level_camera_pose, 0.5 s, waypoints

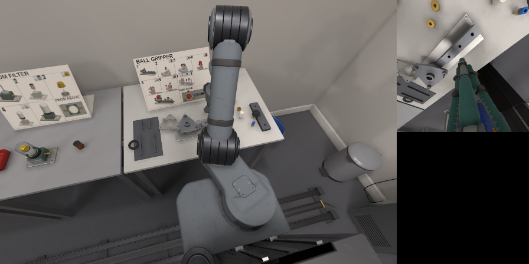R 83 713 522, 1 100 0, 97 -1 23, 17. Camera 843, 0 85 52, 100 0 0
R521678381501600500597499523017

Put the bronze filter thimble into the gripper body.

R491678381500600500597500523013
